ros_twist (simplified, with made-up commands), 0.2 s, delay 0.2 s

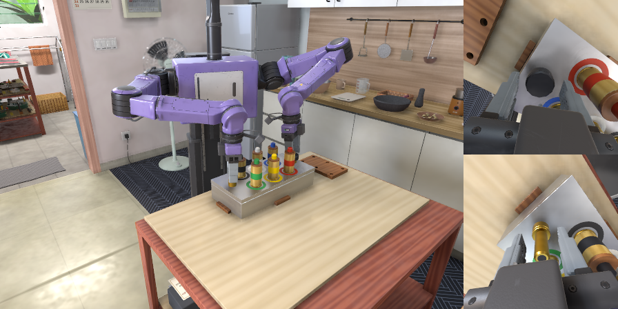R 477 -42 134, -1 0 -100, -99 16 0, 48. L 360 232 129, 9 9 -99, 71 -71 0, 60. Base. Camera 1371 -283 634, -88 23 -42, 26 97 -1

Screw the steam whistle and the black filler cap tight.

right_twist: {linear: {x: 0.001, y: -0.001, z: -0.003}, angular: {x: 0.04, y: 0.01, z: 0.00}}
right_gripper: {position: 0.002}
left_twist: {linear: {x: 0.004, y: 0.007, z: 0.014}, angular: {x: -0.21, y: 0.09, z: 0.94}}
left_gripper: {position: 0.060}
cmd_vel: {linear: {x: 0.000, y: 0.000}, angular: {z: 0.00}}
